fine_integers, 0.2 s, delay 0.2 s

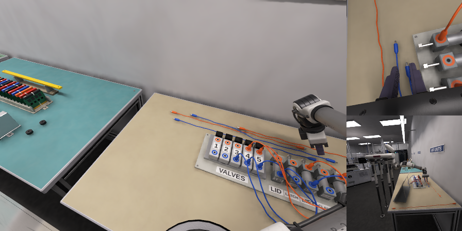R 803 -362 71, 1 -60 -80, -100 -1 0, 21. Base. Camera 246 33 593, 67 29 -69, 39 -92 0
80316,-36190,7093,18686,-18420,6165,2134,0,0,0

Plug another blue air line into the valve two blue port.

80133,-36492,6004,17990,-17900,6903,2134,-10,-1,-1
